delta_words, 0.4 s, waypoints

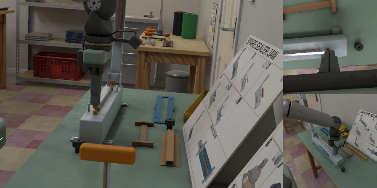R -90 261 1006, -1 100 0, -8 0 -100, 1. Base. Camera 360, 2 23 97, 100 -7 0

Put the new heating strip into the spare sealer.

R down 6 close 1 B500500500
